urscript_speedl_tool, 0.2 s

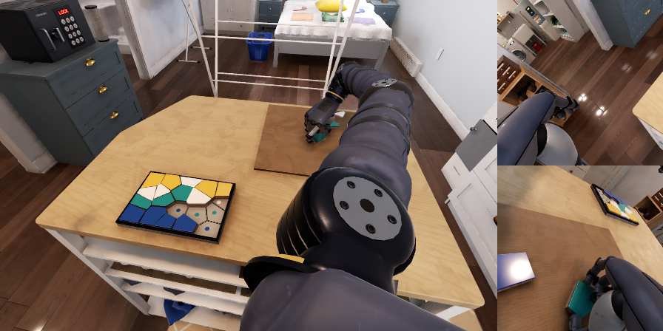R 234 491 630, 0 100 0, -79 0 -61, 28, tips 16 17 107, 16 77 108, 6 44 70, -10 40 62, -21 40 56. L -486 265 196, -1 100 0, 88 0 -48, 96, tips 15 12 123, 21 -106 124, 4 -106 125, -13 -107 122, -28 -104 102. Base. Head -61 44. Camera 497, 0 70 72, 100 0 0

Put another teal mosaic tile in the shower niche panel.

speedl(in_tool([0.000, 0.000, 0.000, 0.00, 0.00, 0.00]), a=5) # right
rq_move(221) # right
set_thumb([0.000, 0.000, 0.000]) # right
set_index([0.000, 0.000, 0.000]) # right
set_middle([0.000, 0.000, -0.009]) # right
set_ring([0.000, 0.000, -0.008]) # right
set_little([-0.001, 0.005, -0.006]) # right
speedl(in_tool([0.000, 0.000, 0.000, 0.00, 0.00, 0.00]), a=5) # left
rq_move(0) # left
set_thumb([0.000, 0.000, 0.000]) # left
set_index([0.000, 0.000, 0.000]) # left
set_middle([0.000, 0.000, 0.000]) # left
set_ring([0.000, 0.000, 0.000]) # left
set_little([0.000, 0.000, 0.000]) # left
set_base([0.000, 0.000, 0.00])
set_head([0.00, 0.00])
